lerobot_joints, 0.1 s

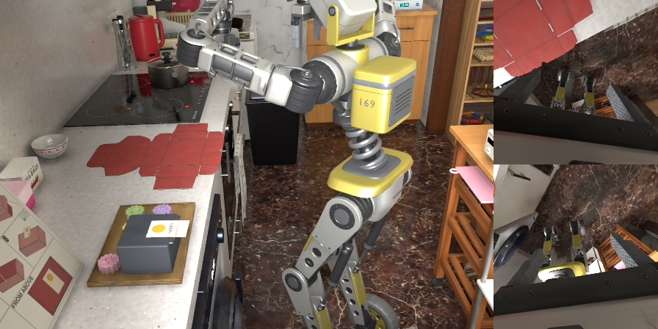R joints 144 47 -104 118 -46 97 -111, 298 -167 289, 0 0 -100, 0 -100 0, 110. L joints 111 26 -87 88 -71 102 -115, 445 88 233, 0 0 -100, 0 -100 0, 110. Torso joints 421. Base. Camera -611 1170 684, 59 -65 -47, -76 -65 -5
{"right_j1.pos": 144.1, "right_j2.pos": 47.0, "right_j3.pos": -104.4, "right_j4.pos": 117.6, "right_j5.pos": -46.0, "right_j6.pos": 97.1, "right_j7.pos": -111.3, "right_grip.pos": 100, "left_j1.pos": 110.9, "left_j2.pos": 25.7, "left_j3.pos": -87.2, "left_j4.pos": 88.1, "left_j5.pos": -71.2, "left_j6.pos": 102.2, "left_j7.pos": -115.2, "left_grip.pos": 100, "t1.pos": 421.2, "forward.pos": 0.0, "left.pos": 0.0, "turn_left.pos": 0.0}

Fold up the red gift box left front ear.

{"right_j1.pos": 144.1, "right_j2.pos": 46.8, "right_j3.pos": -104.3, "right_j4.pos": 117.5, "right_j5.pos": -46.0, "right_j6.pos": 97.0, "right_j7.pos": -111.2, "right_grip.pos": 100, "left_j1.pos": 111.0, "left_j2.pos": 25.7, "left_j3.pos": -87.2, "left_j4.pos": 88.0, "left_j5.pos": -71.2, "left_j6.pos": 102.2, "left_j7.pos": -115.1, "left_grip.pos": 100, "t1.pos": 421.2, "forward.pos": 0.0, "left.pos": 0.0, "turn_left.pos": 7.1}
